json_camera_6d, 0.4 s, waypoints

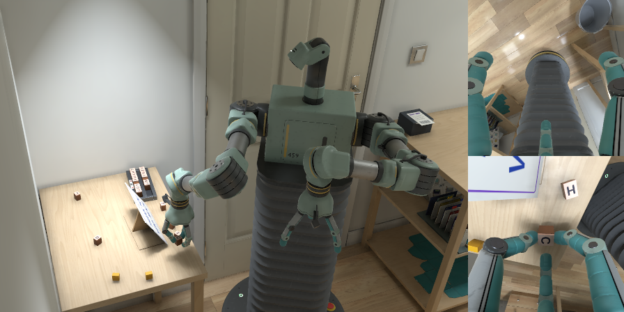R -184 281 1883, -5 83 55, 99 -3 14, 28, tips 0 -20 147, 17 10 147, -23 13 146. L 207 211 1493, -4 83 56, -92 18 -33, 142, tips 0 82 147, 71 -41 147, -71 -41 147. Base. Camera 1361, 4 -83 -56
{"right": {"position": [-0.184, 0.281, 1.883], "rotation": [-0.131, -0.553, 0.823, 0.990, -0.030, 0.138], "gripper": 0.028, "thumb": [0.000, -0.020, 0.147], "index": [0.017, 0.010, 0.147], "middle": [-0.023, 0.013, 0.146]}, "left": {"position": [0.207, 0.211, 1.493], "rotation": [0.379, 0.534, -0.756, -0.925, 0.185, -0.333], "gripper": 0.142, "thumb": [0.000, 0.082, 0.147], "index": [0.071, -0.041, 0.147], "middle": [-0.071, -0.041, 0.147]}, "base": [0.000, 0.000, 0.000]}

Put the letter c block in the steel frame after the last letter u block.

{"right": {"position": [-0.247, 0.199, 1.993], "rotation": [-0.002, -0.529, 0.849, 0.993, 0.095, 0.062], "gripper": 0.013, "thumb": [0.000, -0.015, 0.145], "index": [0.012, 0.003, 0.144], "middle": [-0.022, 0.013, 0.146]}, "left": {"position": [0.205, 0.211, 1.494], "rotation": [0.379, 0.534, -0.756, -0.925, 0.185, -0.333], "gripper": 0.142, "thumb": [0.000, 0.082, 0.147], "index": [0.071, -0.041, 0.147], "middle": [-0.071, -0.041, 0.147]}, "base": [0.000, 0.000, 0.000]}
